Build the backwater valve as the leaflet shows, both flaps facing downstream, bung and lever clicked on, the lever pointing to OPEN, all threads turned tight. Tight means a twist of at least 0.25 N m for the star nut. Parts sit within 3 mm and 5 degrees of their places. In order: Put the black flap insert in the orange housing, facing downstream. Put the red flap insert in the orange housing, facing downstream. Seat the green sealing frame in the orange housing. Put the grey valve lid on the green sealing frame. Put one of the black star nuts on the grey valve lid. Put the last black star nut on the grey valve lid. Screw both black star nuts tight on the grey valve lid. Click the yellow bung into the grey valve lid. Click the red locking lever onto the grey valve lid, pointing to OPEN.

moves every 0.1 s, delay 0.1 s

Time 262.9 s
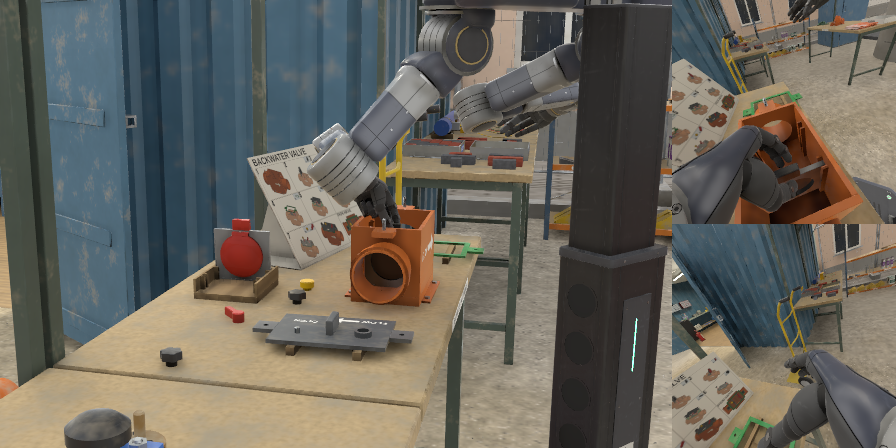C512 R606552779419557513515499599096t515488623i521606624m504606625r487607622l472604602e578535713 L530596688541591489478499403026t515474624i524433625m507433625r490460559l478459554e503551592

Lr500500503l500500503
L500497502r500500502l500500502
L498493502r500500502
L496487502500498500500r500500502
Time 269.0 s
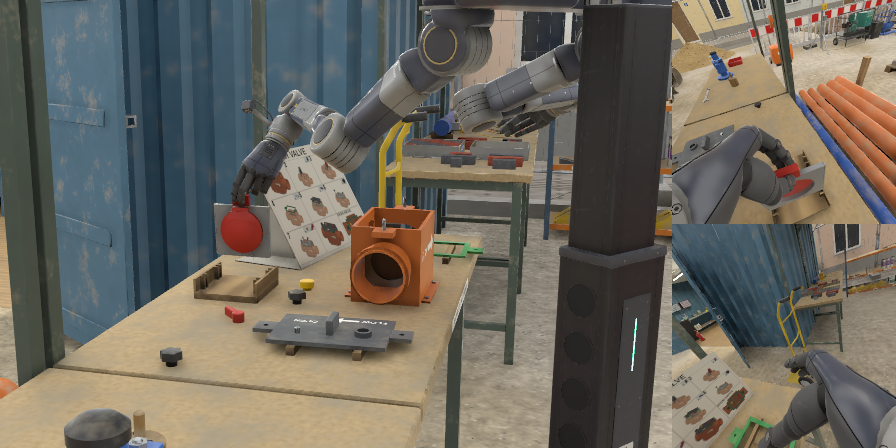C512 R606552779419557513515499599096t515488623i521606624m504606625r487607622l472604602e578535713 L448583702460591514524496597007t515465624i524444625m507443625r490458556l478458551e503547652

Lr499498499
hold
L503498501500503500500
L506496501500506500500
L511494501500511500500
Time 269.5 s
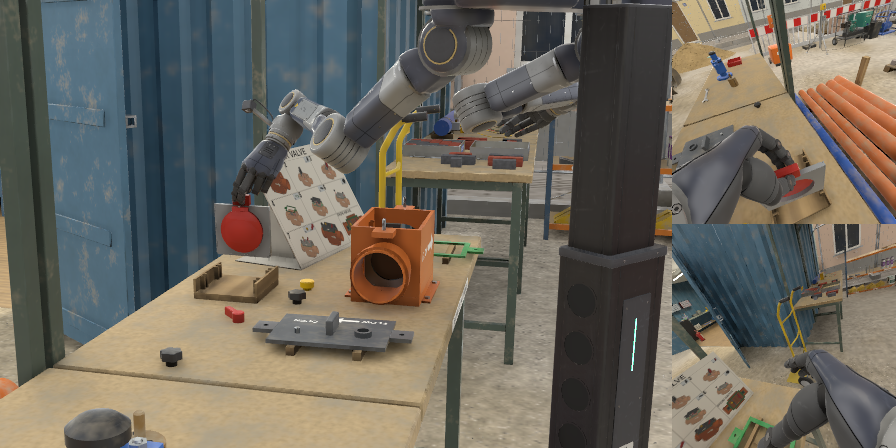C512 R606552779419557513515499599096t515488623i521606624m504606625r487607622l472604602e578535713 L448583703461591515526495596007t515465624i524444625m507443625r490457556l478458551e503548651

L516491502499516501500
L520489501499520501500
L523487501499523500500
L524486501499524500500
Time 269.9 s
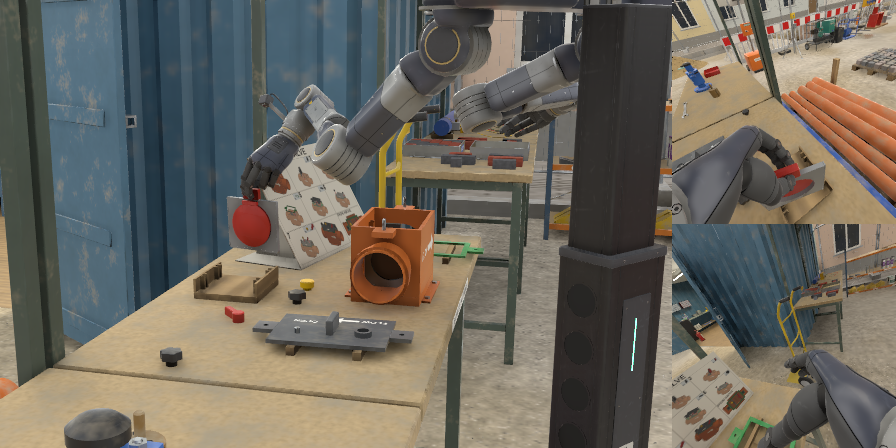C512 R606552779419557513515499599096t515488623i521606624m504606625r487607622l472604602e578535713 L455579703464591523548496588007t515465624i524444625m507443625r490457556l478458551e504553644

L523486502500524500500e501509476
L522487503500524500500e500506477
L522487503500524501500e502506479
L523487502500523501500e503506481
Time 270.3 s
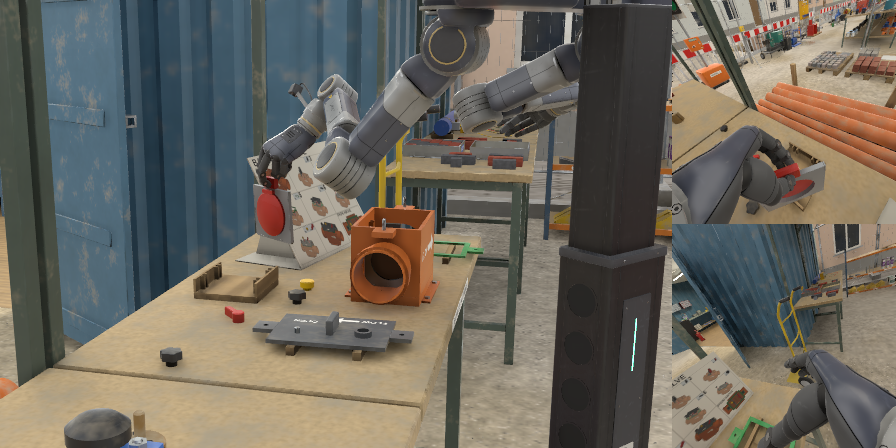C512 R606552779419557513515499599096t515488623i521606624m504606625r487607622l472604602e578535713 L465573704475591534577497564007t515465624i524444625m507443625r490457556l478458551e505557633

L523486502499523500500e502505482
L522486503499524500500e502504483
L522486504500524500500e501503483
L522487503500524500500e501502484
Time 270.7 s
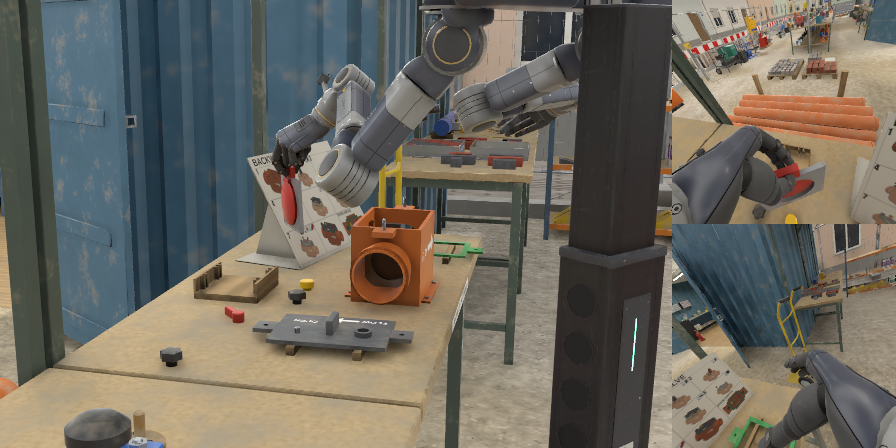C512 R606552779419557513515499599096t515488623i521606624m504606625r487607622l472604602e578535713 L477566705490591541596498528007t515465624i524444625m507443625r490457556l478458551e506559624

L522487503500524500500e500501485
L522487504500524501500e499500486
L522487504500524501500e498498488
L522486503500524500500e497497489
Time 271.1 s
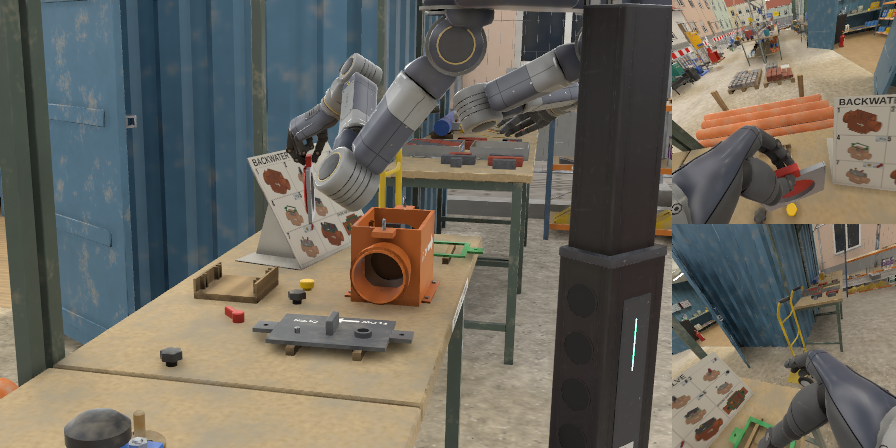C512 R606552779419557513515499599096t515488623i521606624m504606625r487607622l472604602e578535713 L486561705503591542600499495007t515465624i524444625m507443625r490457556l478458551e506560619

L523486504500524500500e496496491
L522487504500524500500e494495493
L522487504500524500500e493494494
L522488504500524500500e494494495
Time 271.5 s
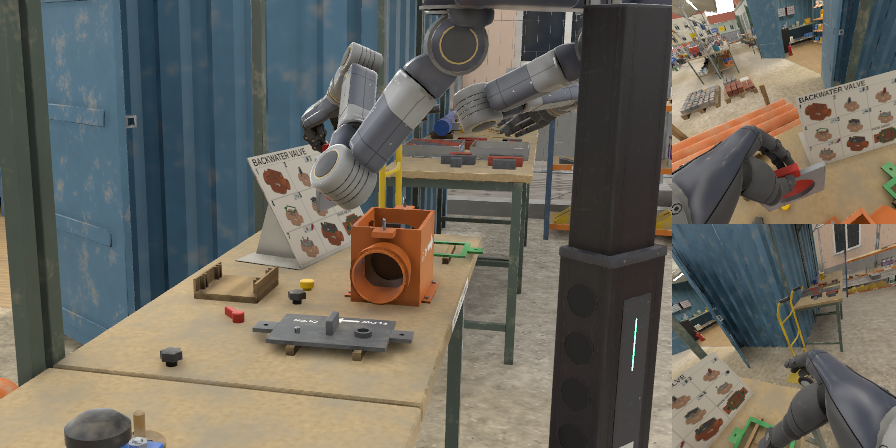C512 R606552779419557513515499599096t515488623i521606624m504606625r487607622l472604602e578535713 L497555706518591538591499459007t515465624i524444626m507443625r490457556l478458551e503558616

L522491505500523500500e494494496
L522494505500523500500e495496497
L522496505500524500500e495497497
L522498505501524500500e496497498
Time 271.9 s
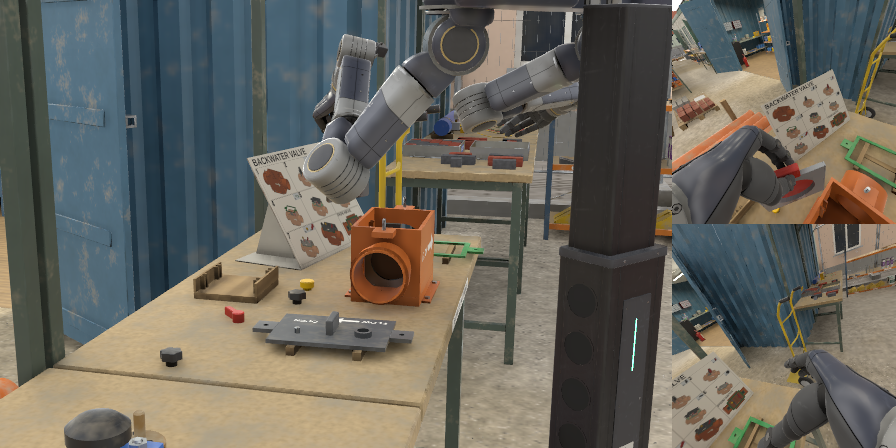C512 R606552779419557513515499599096t515488623i521606624m504606625r487607622l472604602e578535713 L507550707530591529571500429007t515465624i524444626m507443625r490457556l478458551e501555615

L522499505501523500500e496497500
L522500505500523500500e496496503
L523500505500523500500e495495505
L523501505500524500500
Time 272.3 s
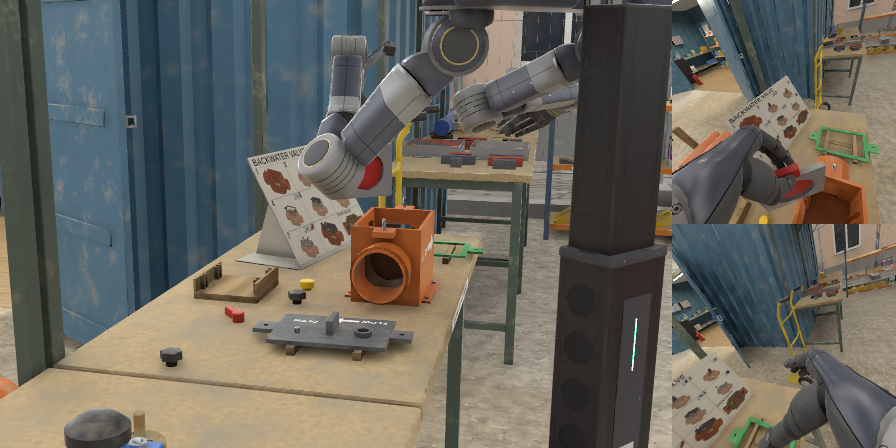C512 R606552779419557513515499599096t515488623i521606624m504606625r487607622l472604602e578535713 L517550708538591517540501408007t515465624i524444626m507443625r490457556l478458551e498553616

L523502505500524500500
L522505505500523499500
L522508505500522500500
L520510504501520500500
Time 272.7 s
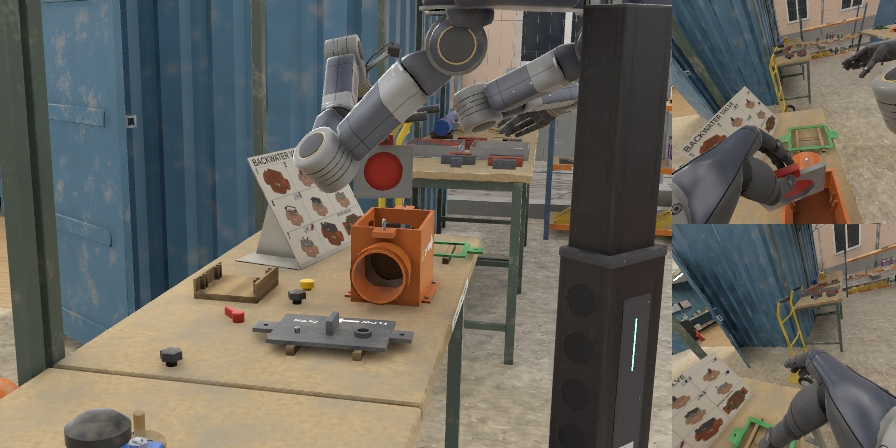C512 R606552779419557513515499599096t515488623i521606624m504606625r487607622l472604602e578535713 L529551709542591501500501400007t515465624i524444626m507443625r490457556l478458551e496551622

L516510503501516500500
L511508503500511500500
L507505502500506500500
hold
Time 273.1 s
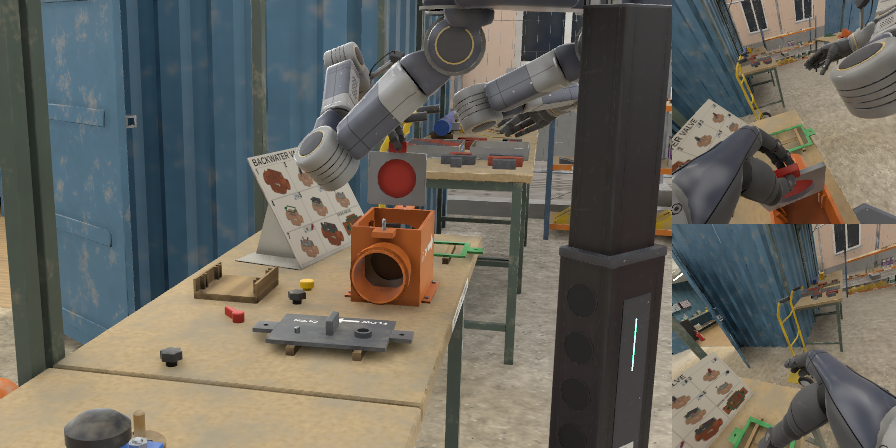C512 R606552779419557513515499599096t515488623i521606624m504606625r487607622l472604602e578535713 L535555710541591493480502402007t515465624i524444626m507443625r490457556l478458551e496551625

hold
hold
L500502502
L501504502
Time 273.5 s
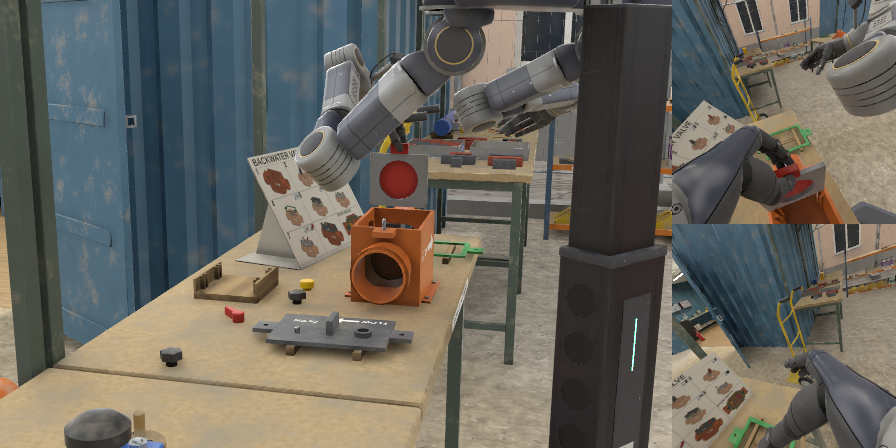C512 R606552779419557513515499599096t515488623i521606624m504606625r487607622l472604602e578535713 L535555710541591492478502402007t515465624i524444626m507443625r490457556l478458551e497551625

L501508502500500499500
L501512501501499499500e505506492
L501515501
L500516501
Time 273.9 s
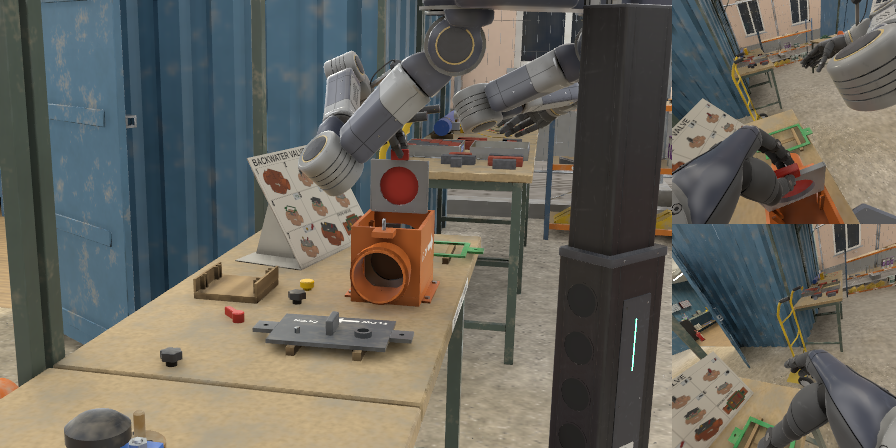C512 R606552779419557513515499599096t515488623i521606624m504606625r487607622l472604602e578535713 L535560710542591494479503402007t515465624i524444626m507443625r490457556l478458551e498553623

L500516502
L500515502
L501512501
L501508501
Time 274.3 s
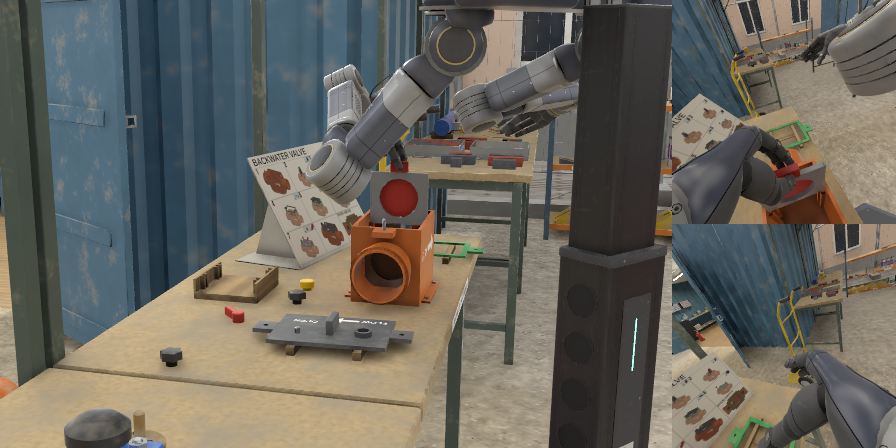C512 R606552779419557513515499599096t515488623i521606624m504606625r487607622l472604602e578535713 L535566710542590494479503402007t515465624i524444626m507443625r490457556l478458551e502556621

hold
L500501501
hold
hold
L501503502
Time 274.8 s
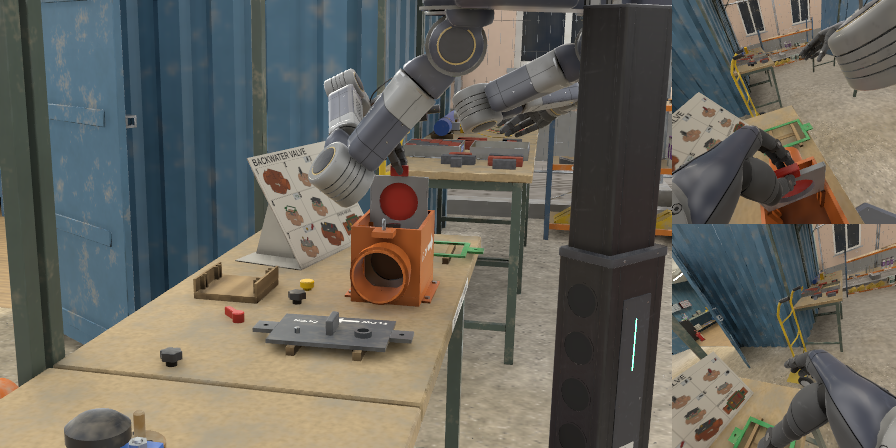C512 R606552779419557513515499599096t515488623i521606624m504606625r487607622l472604602e578535713 L535568710542591494479503402007t515465624i524444626m507443625r490457556l478458551e503558620

L501507502
L500512501
L500518501500499500500t503483495
L500522501
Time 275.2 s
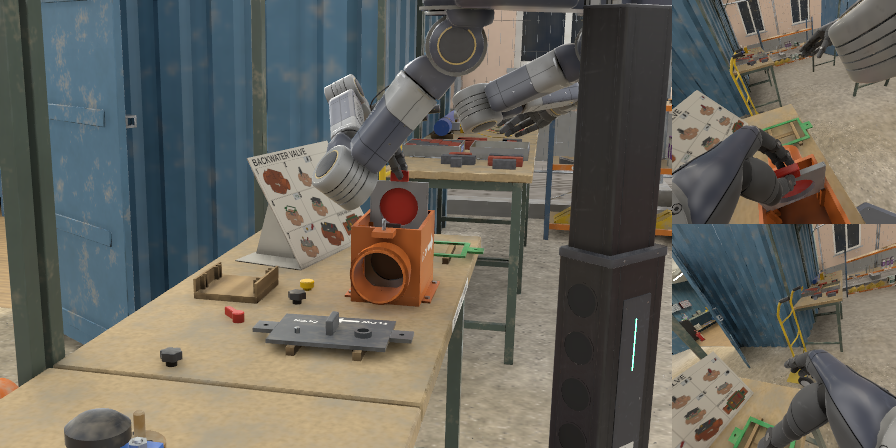C512 R606552779419557513515499599096t515488623i521606624m504606625r487607622l472604602e578535713 L535572710542591494479503402007t515465624i524444626m507443625r490457556l478458551e504559619

L500525501
L500528501e511507492
L501529501
L500528501
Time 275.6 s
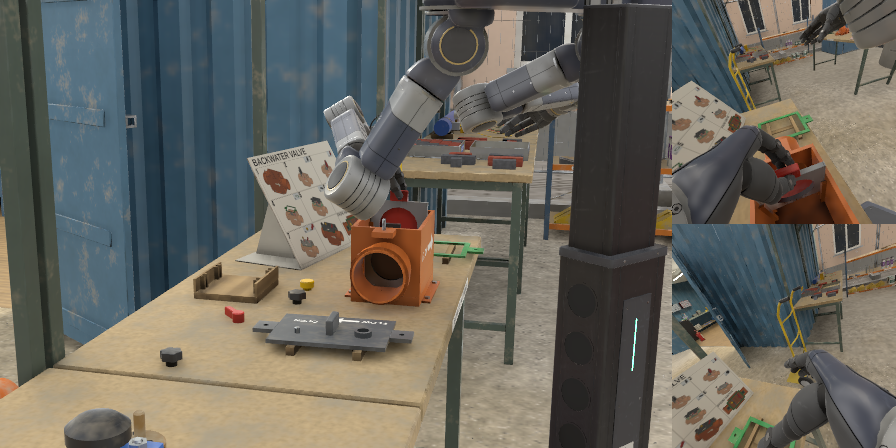C512 R606552779419557513515499599096t515488623i521606624m504606625r487607622l472604602e578535713 L535583710542590494480503402007t515465624i524444626m507443625r490457556l478458551e510563616

L500526502
L500521501
L500516501
L501510501
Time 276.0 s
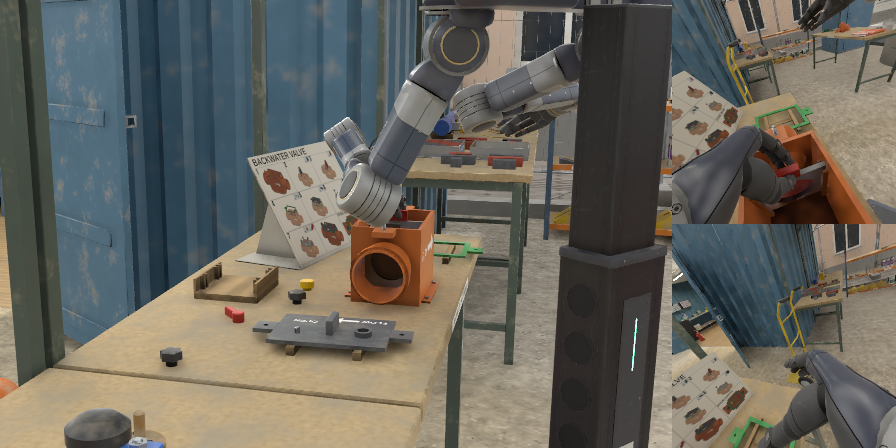C512 R606552779419557513515499599096t515488623i521606624m504606625r487607622l472604602e578535713 L535594710542590494480503402007t515465624i524444626m507443625r490457556l478458551e515566614

L501505502t502487496i499507497m499507497
L500502502t501496499i500503499m500502499
Lt500501500i500499500m500499500
Lt500502500i499498500m500498500
Lt500503500i499497500m500497500
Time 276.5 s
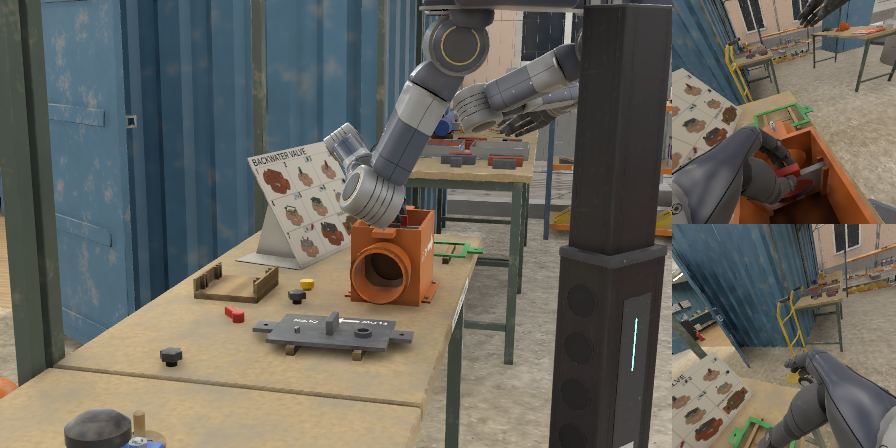C512 R606552779419557513515499599096t515488623i521606624m504606625r487607622l472604602e578535713 L535596710542591494480503402009t516467625i524443626m507442625r490457556l478458551e516567614

Lt500504500i500496500m500496500
Lt500508500i500490500m500491500r500502504l500502504
Lt500506500l500501503
Li500494500r500502507l501502506
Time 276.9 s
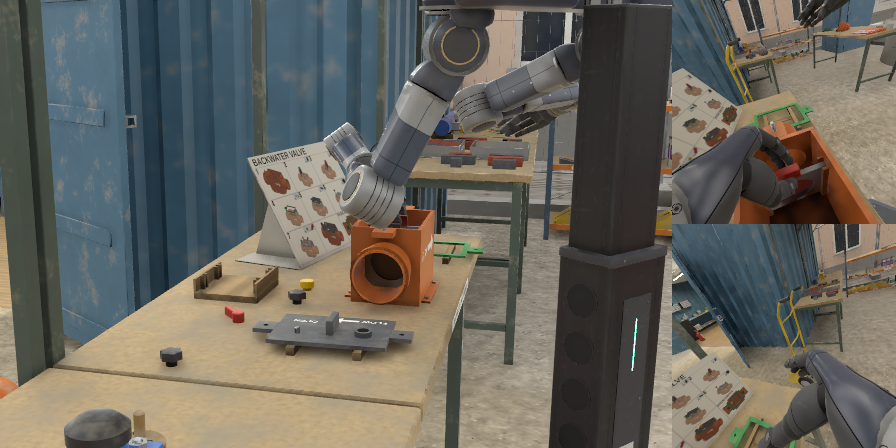C512 R606552779419557513515499599096t515488623i521606624m504606625r487607622l472604602e578535713 L535596710542591494480503402019t515471625i524438626m507437625r490457556l478459551e516567614

Lr500500504
Lr500500504l500500503
Rm500498500 Ll500500502
Ri498500500m500481499r500489501l500498501 Lr500500502
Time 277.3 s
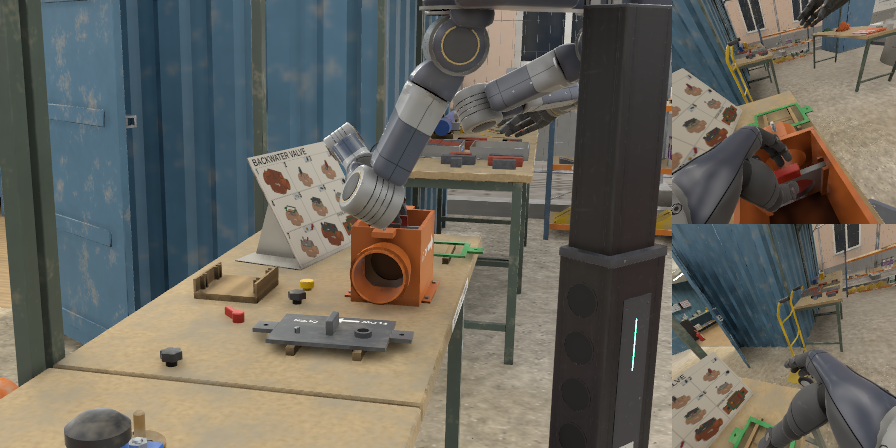C512 R606552779419557513515499599096t515488623i521606624m504606625r487607622l472604602e578535713 L535596710542591494480503402028t515475625i524432626m507432625r490459563l478460557e516567614

Ri496500500m500456485r500458494l502476507 Lr500500502
Ri495500500m502444462r502436467l506446496 Ll501500501
Rm502458456r503448447l507438468 Lr500501501
Ri498500500m502481468r502477454l504461454
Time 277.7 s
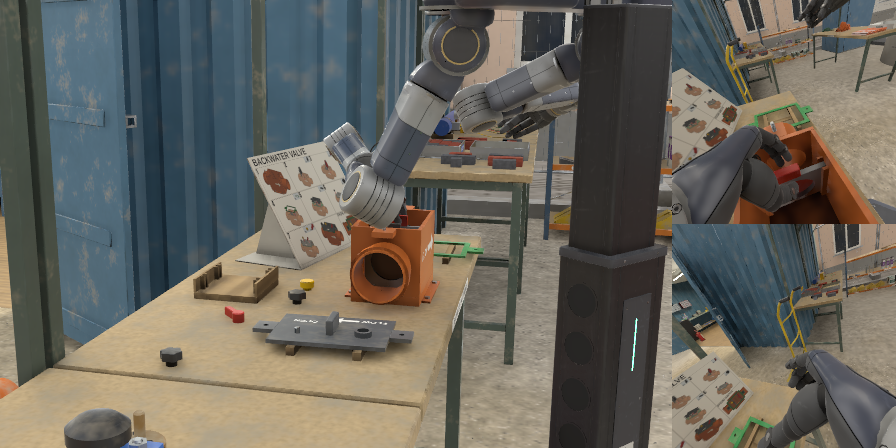C512 R606552779419557513515499599081t515488623i517606624m504562610r488564614l474578609e578535713 L535596710542591494480503402028t515475625i524432626m507432625r490459565l478461559e516567614

Rr501497476l502488463 Lr500501501l500500501
Rm500499494r500500493l500501483
Rm500500495r500500498
R499503501501499498500r500500498 L500499501
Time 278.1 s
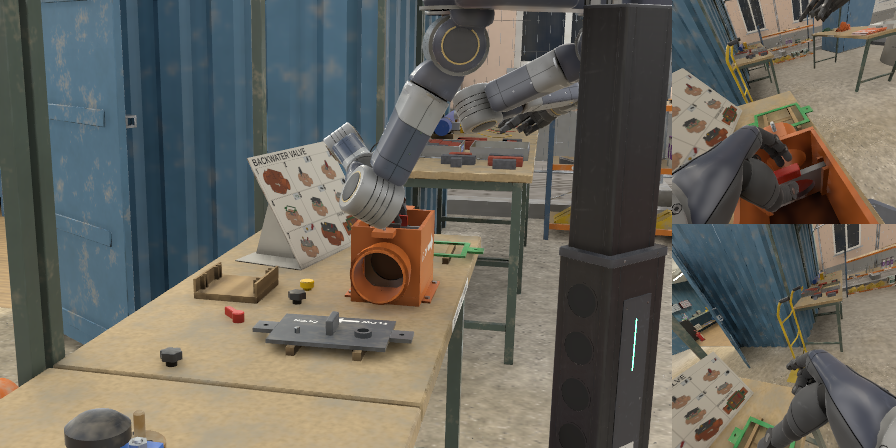C512 R606552779419557513515499599071t515488623i516605624m506543578r490540568l478539562e578535713 L535596710542591494480503402028t515475625i524432626m507432625r490460566l478461560e516567614

R498505500503499495500t500501500i500499500l501500499 L500496501
R496509499508497489500t500509501i500491501 L497491501
R494515497512495483500t500512501i500489501 L495485500
R491521495515492478500t500509502i500492502 L489479495500498500500
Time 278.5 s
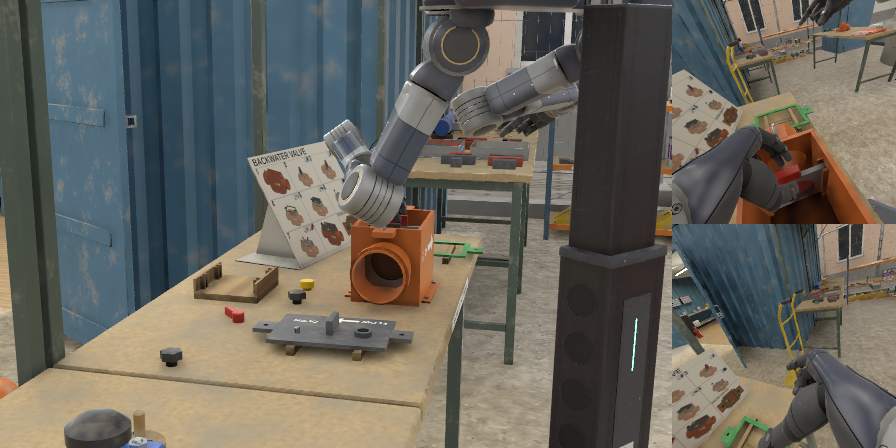C512 R605554779424563515512492599068t515490624i516602624m506543574r490540566l479539560e578538709 L535594710542591494480503402028t515475625i524432626m507432625r490460566l478461560e515566614

R489526493518489474500t500517502i500483502m500500499r500500498l500500498e502523450 L481475489501495499500e495495488
R487531492520487472500t500504500i500494500m501500500r500500499l500500499e507523446 L471476480501492498500e500497480
R486535491520485472500t500500499i500500499m500500501r500500501e514523447 L462478471502490498500e508501475
R486539491519482473500t500497499i500504499m500500501r500500501l500500501e520522451 L456481464502488497500e514502473
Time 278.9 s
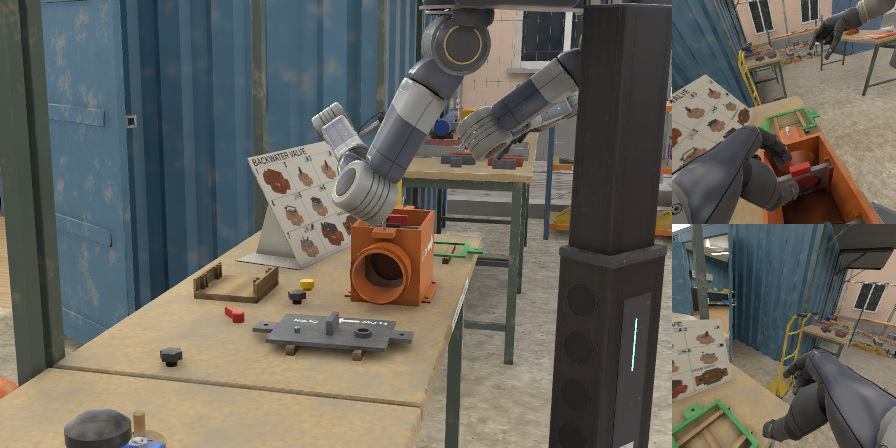C512 R601566776450583525488465593043t515507626i516585627m506543574r490540565l479539559e579548688 L526583705543590499487505401028t515475625i524432626m507432625r490460566l478461560e514564609

R487542491518481473500t500510500i500489500m500500499r500501500l501500500 L452485461502487496500e514500474
R486545491518481473500t501527498i501471497m500500497r500500497l500500498 L449489460501486495500e510498477
R485547491518480472500t500505500i500495500m500500499r500500499l501500500 L447492459501486494500e505496480
R485547491518481472500t500491500i500512500m500500501r500500501l500500501 L447493459501487492500e500494482
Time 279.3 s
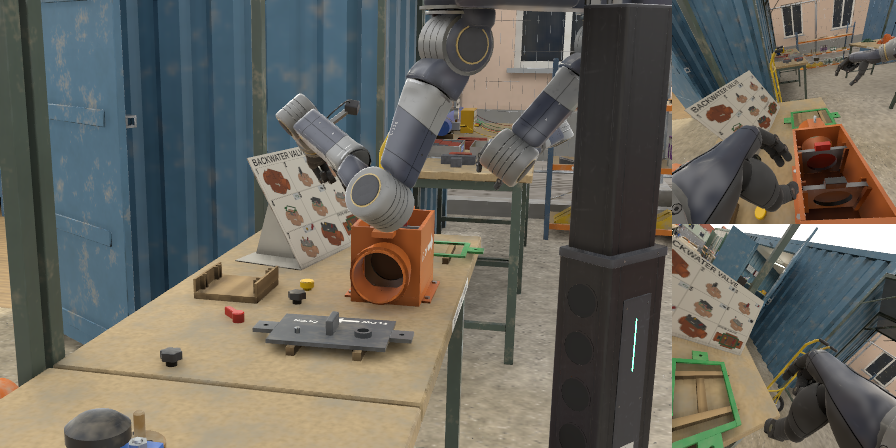C512 R596584772477589539447455572032t515513625i516577626m506544573r490540565l479539559e590557668 L505576687548587511508509401028t515475625i524432626m507432625r490460566l478461560e520565598

R486547490518482471500t499484500i499519501 L448495459501487491500e494491484
R487547490518484470500 L448497459501487490500e490488485
R488545491519486470500e517500477 L447498459501488488500e486485487
R489540493517489473500e506495484 L448499459501488486500e481482490
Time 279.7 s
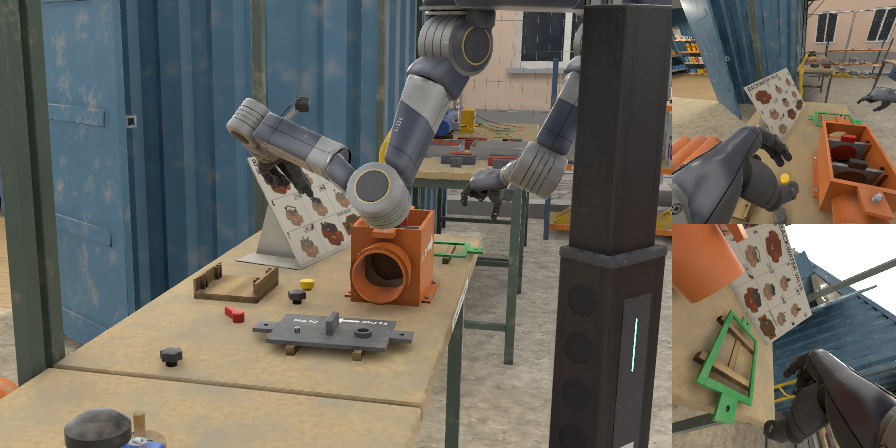C512 R590605768502580561414471541045t515505625i515588626m506543574r490540566l479539560e601561655 L482573669556580524529508405028t515475625i524432626m507432625r490460566l478461560e518561591

R491533494514492477500e504496489 L449501461502488485500e478480492
R494523497511495483500e510501491 L455502466502490486500e477480495
R497514499507497489500e512503494 L464503472502492488500e478481499
R499508500503498494500e507502497 L476502481501495491500e483485501
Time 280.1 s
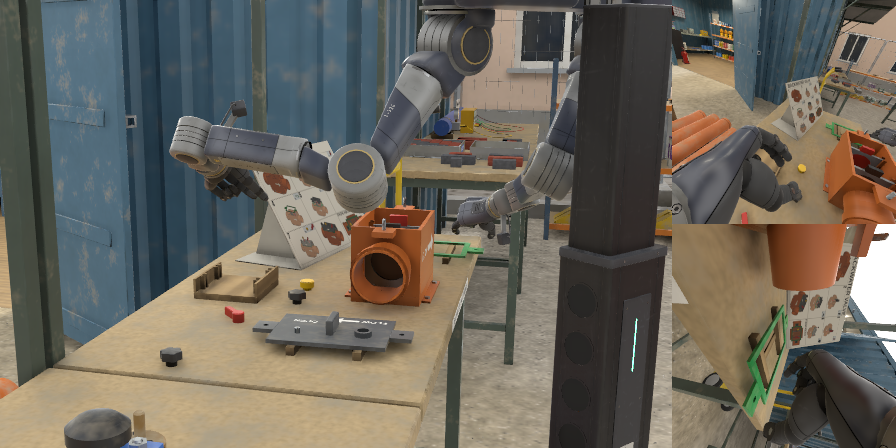C512 R587618765518560578403495526047t515504624i515589626m506543574r490540566l479539560e605561650 L460572651567565537547503412028t515475625i524432626m507432625r490460566l478461560e509553587

Re502500498 L487502490501497495500e489490501
L494501497
hold
L501501502499500500500
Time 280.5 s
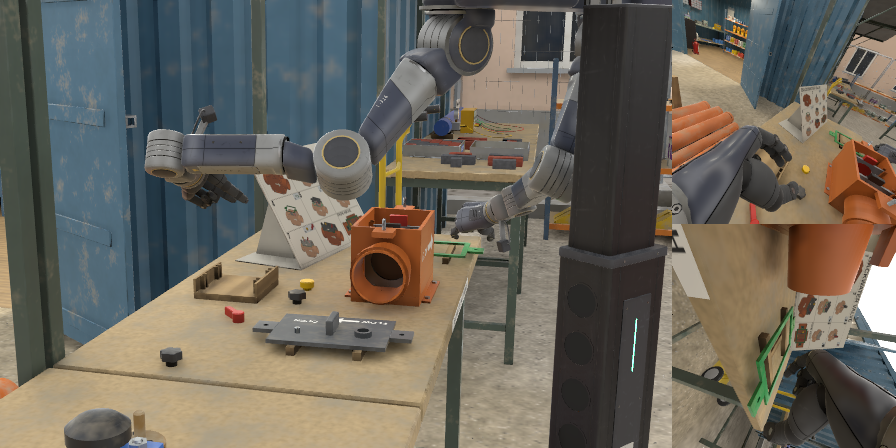C512 R587620765520557580403500524047t515504624i515589626m506543574r490540566l479539560e607562649 L452572645570557543552500414028t515475625i524432626m507432625r490460566l478461560e504548588

hold
hold
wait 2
R499502503
hold
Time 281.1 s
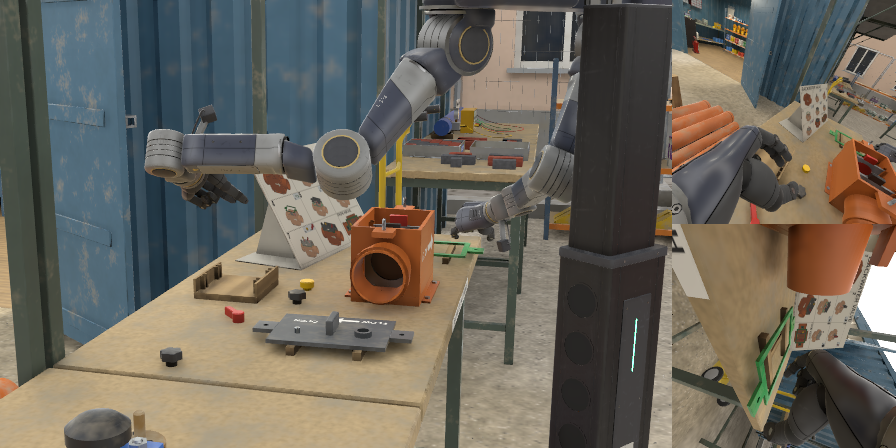C512 R587620765520557580403500524047t515504624i515589626m506543574r490540566l479539560e607562649 L452572645570558542552500415028t515475625i524432626m507432625r490460566l478461560e504548588

hold
L500500501
hold
hold
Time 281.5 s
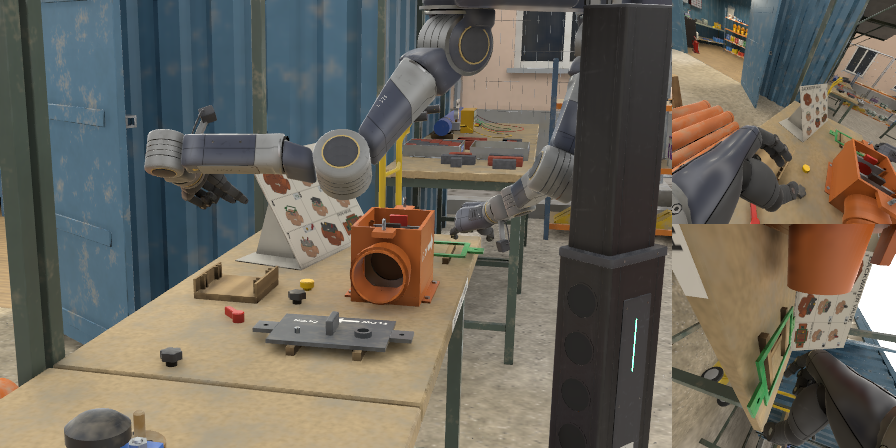C512 R587620765520557580403500524047t515504624i515589626m506543574r490540566l479539560e607562650 L452572645570558542552500415028t515475625i524432626m507432625r490460566l478461560e504548588

R501504503
R502508505
R503512507
R504516509
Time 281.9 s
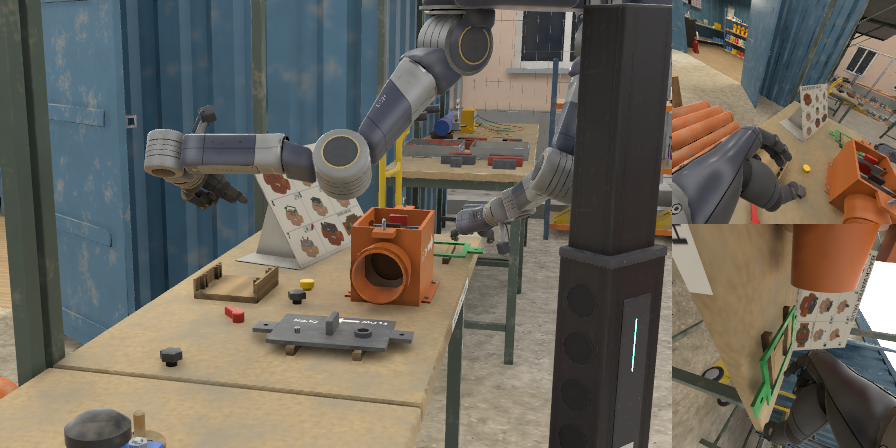C512 R587622766520557580403500524047t515504624i515589626m506543574r490540566l479539560e609563651 L452572645570558542552500414028t515475625i524432626m507432625r490460566l478461560e503548588

R504517509
R502515508t500504500i500498500
R501511506t500506500i500496500
R501507504
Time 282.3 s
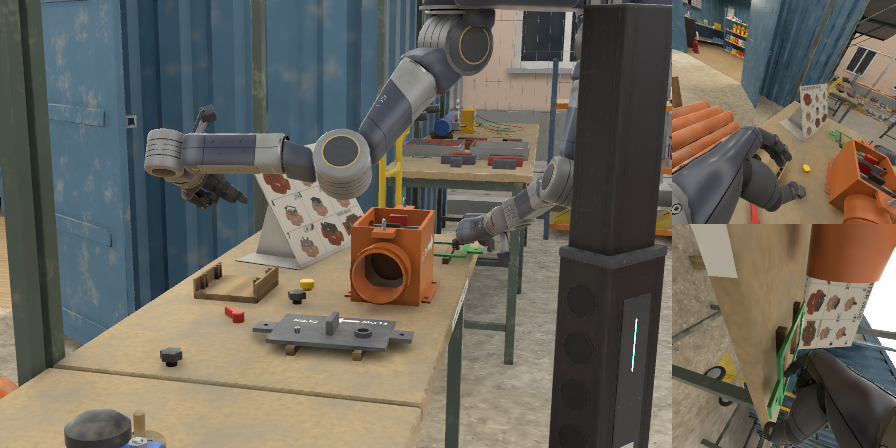C512 R588629769520557580403500524044t515506624i515588626m506543574r490540566l479539560e615567655 L452572645570558542552500414028t515475625i524432626m507432625r490460566l478461560e503548588

Rt500505500i500496500
Rt500504500i500496500
Rt500504500i500496500
Rt500503500i500496500
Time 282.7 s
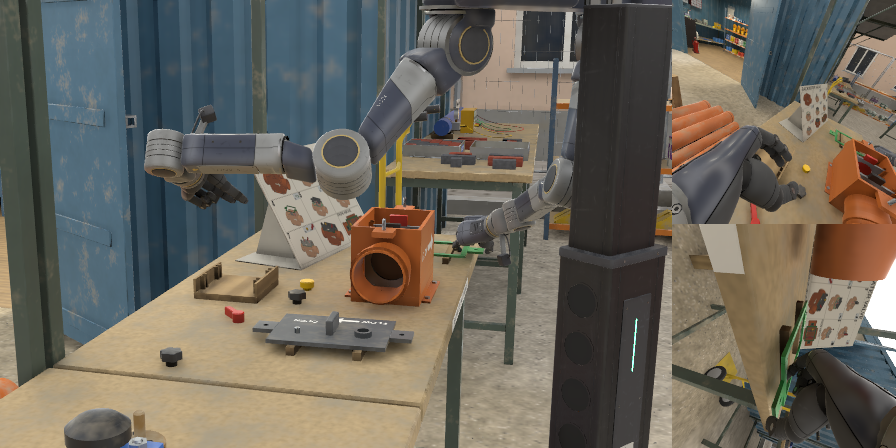C512 R588630770520557580403500524036t515512624i515583626m506543574r490540566l479539560e616568656 L452572645570558542552500414028t515475625i524432626m507432625r490460566l478461560e503548588

Rt500503500i500496500
Rt500503500i500499500
Rt500502500i500497500
Rt501509499i501491499m500500498r500500498l500500498
Rt501515498i501484498m500500497r500500497
Rt501517497i501483497m500500497l501500497
R500500502t501518497i501481497m500500497r500500497
R500497502t501518497m500500497r500500497l501501497
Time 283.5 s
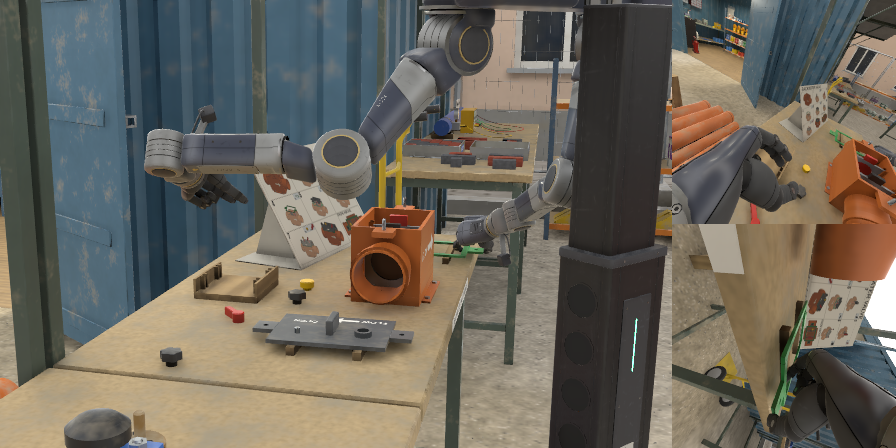C512 R588630770520557580403500524031t515515624i515579625m506544571r490540564l479539557e616568656 L452572645570558542552500414028t515475625i524432626m507432625r490460566l478461560e503548588

R500492501i502482497m500500497
R500486501m500500497r500500497l500500498
R500481501m500500497r500500497l500500498
R500478502
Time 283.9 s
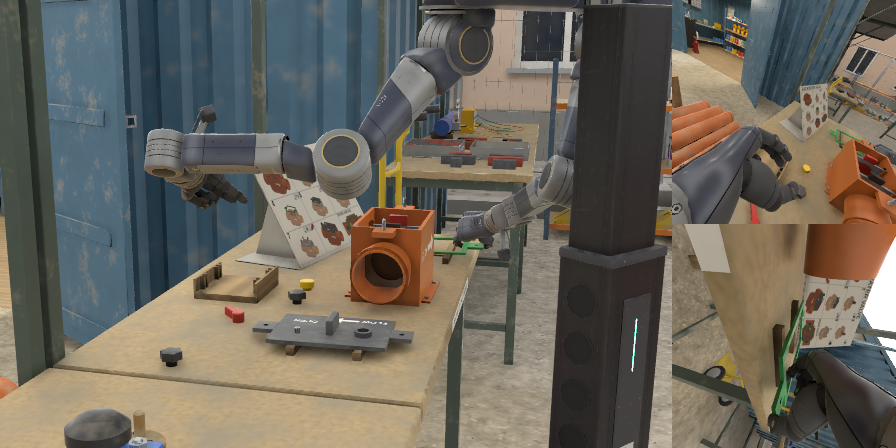C512 R588626770520557580403500524031t514515624i515579625m506544568r490540561l479540555e613566655 L452572645570558542552500414028t515475625i524432626m507432625r490460566l478461560e503548588

R501482502t503518497m500500497r500501497l500501498
R501488501
R500495501
R500499502m500501498r499501499l500501499
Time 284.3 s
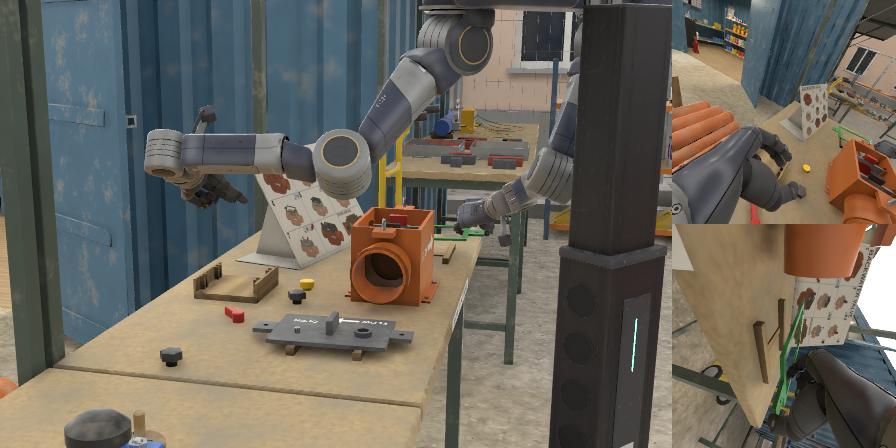C512 R589617770520557580403500524031t514516624i515579625m506544564r490541557l479541552e606563653 L452572645570558542552500415028t515475625i524432626m507432625r490460566l478461560e503548588

hold
hold
R499495500500499501500r500502499
R497488499500498501500
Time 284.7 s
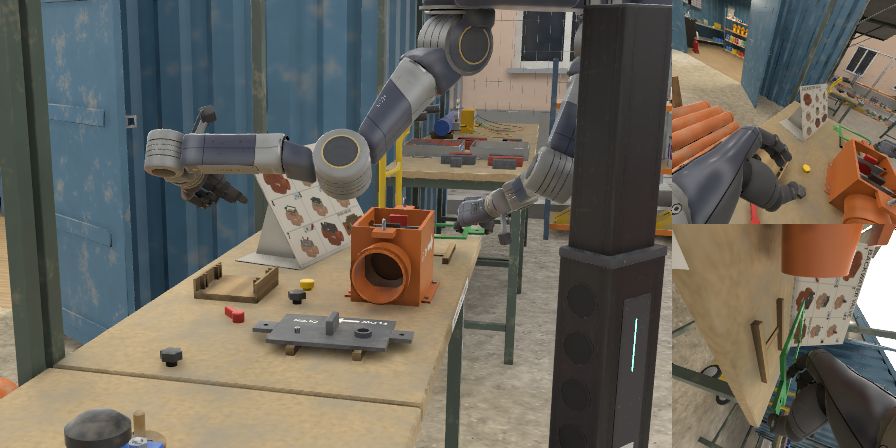C512 R588617770520557580403500524031t514516624i515579625m506545562r490542556l478542551e606563653 L452572645570558542552500414028t515475625i524432626m507432625r490460566l478461560e503548588

R495478497500495500500
R493468495500493500500
R492459492500490501500e487489492
R490453490500488501500e490491494
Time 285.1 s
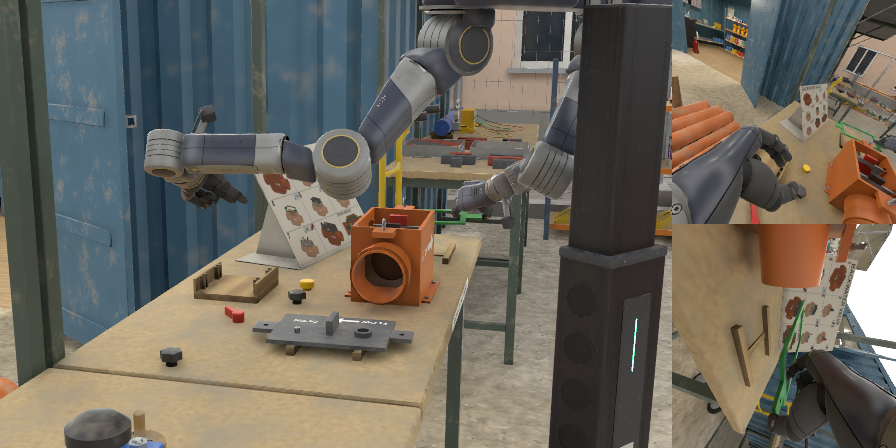C512 R585602767510557581401499513031t514516624i515579625m506545562r490543556l478542551e601559650 L452572645570558542552500415028t515475625i524432626m507432625r490460566l478461560e503548588

R487453488499486500500
R484455486499483500500
R482462484500480501500
R480470482500478501500
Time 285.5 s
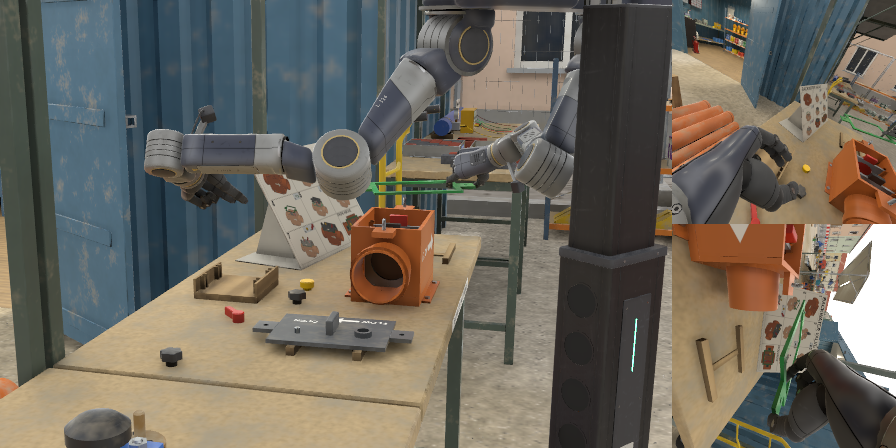C512 R578584761493558581400500491031t514516624i515579625m506545562r490543556l478542551e601559650 L452572645570558542552500414028t515475625i524432626m507432625r490460566l478461560e503548588

R479480482500477501500
R478490482499476501500
R477496481499475501500
R477500481499476501500
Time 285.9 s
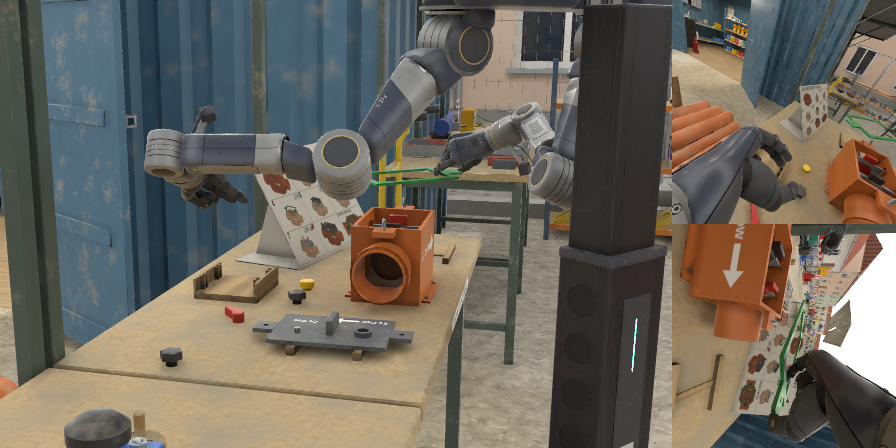C512 R566576750461558571412499453031t514516624i515579625m506545562r490543556l478542551e612568658 L452572645570558542552500414028t515475625i524432626m507432625r490460566l478461560e503548588

R477501482500476501500e520513523
R477501482500476501500e519512527
R477502482499476501500e511508527
R477503482498476501500e492501522
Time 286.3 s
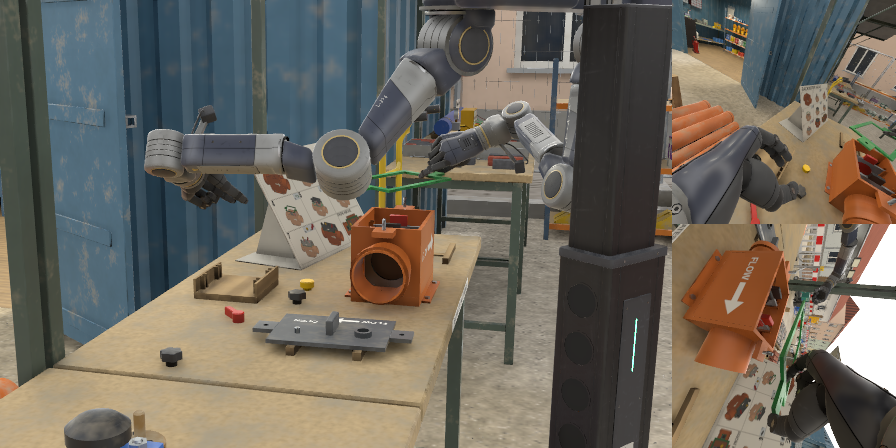C512 R556576741440558555432499427031t514516624i515579625m506545562r490543556l478542551e619572667 L452572645570558542552500415028t515475625i524432626m507432625r490460566l478461560e503548588

R477505482499476500500e476495516
R477506483500477500500
R479508485499480501500e481495513
R483510488499484501500e491498512
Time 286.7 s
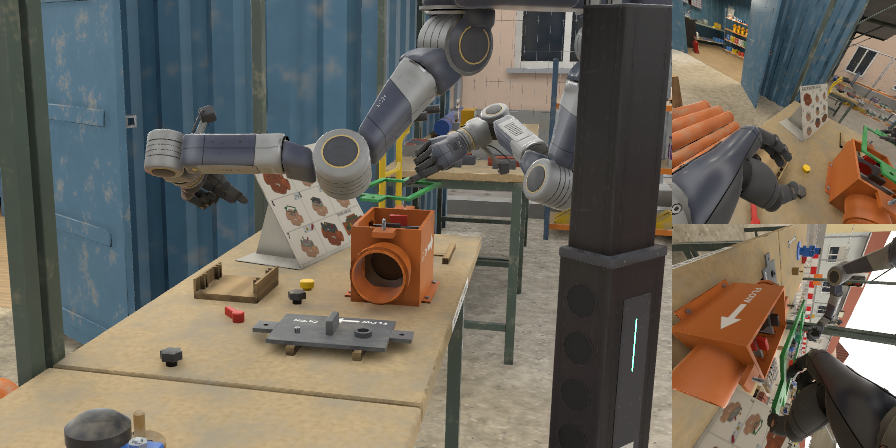C512 R545578732424558530462498408031t514516624i515579625m506545562r490543556l478542551e612571675 L452572645570558542552500415028t515475625i524432626m507432625r490460566l478461560e503548588

R490510493499489500500e497499509
R495507497500494500500e500500506
Re501500502
R500501501499499500500
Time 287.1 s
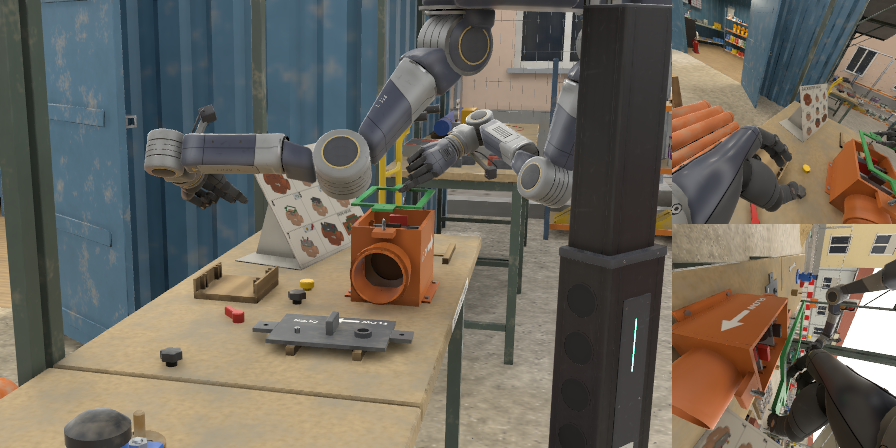C512 R541582728421558519476498403031t514516624i515579625m506545562r490543556l478542551e610571679 L452572645570558542552500415028t515475625i524432626m507432625r490460566l478461560e504548588

hold
hold
R500501502
R500502502499501500500e507503501
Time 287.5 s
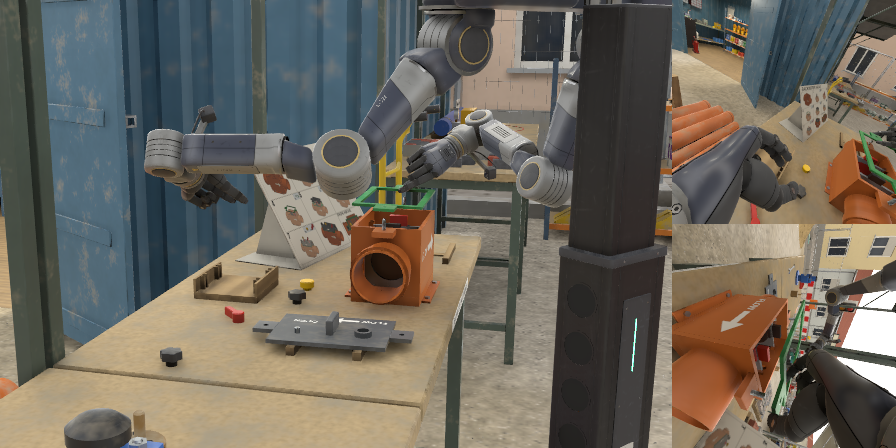C512 R541582728421558518476497403031t514516624i515579625m506545562r490543556l478542551e610570679 L452572645570558542552500415028t515475625i524432626m507432625r490460566l478461560e504548588

R500504502t503518497e510504502
R501506502e508503501
R501509502
R501512501500500499500
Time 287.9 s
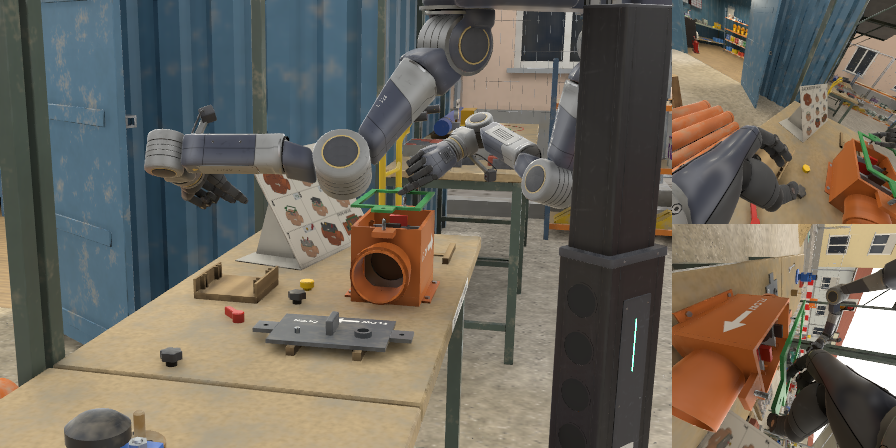C512 R541583728421559518475497403031t515516624i515579625m506545562r490543556l478542551e612572680 L452572645570558542552500414028t515475625i524432626m507432625r490460566l478461560e504548588

R500513501
R500514501
R501513501
R501512502
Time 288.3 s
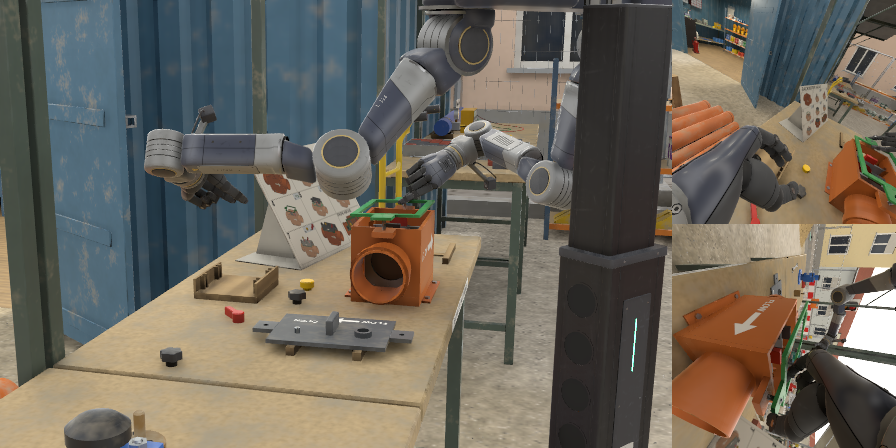C512 R541589728422559518475497403031t516515624i515579625m506545562r490543556l478542551e615572680 L452572645570558542552500414028t515475625i524432626m507432625r490460566l478461560e503548588

R500509502
R500506502
hold
hold
